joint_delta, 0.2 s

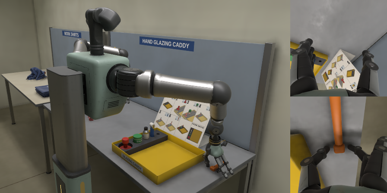R joints 88 52 -125 90 -51 -3 -141, 512 -375 18, 5 0 -100, -2 -100 0, 48, tips 0 -33 145, 23 99 132, 0 32 146, -23 99 133. L joints 121 64 -125 119 -72 0 -9, 488 349 238, 17 0 -98, 86 49 15, 126, tips 0 76 145, 23 -74 147, 0 -74 147, -23 -74 147. Torso joints 830. Base. Camera -500 -1022 772, 61 74 -30, 77 -63 1

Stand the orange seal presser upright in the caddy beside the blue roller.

R497497499497501499501490t500505500i500504496m500495500r500503497 L500499500499500501500500 B500500500
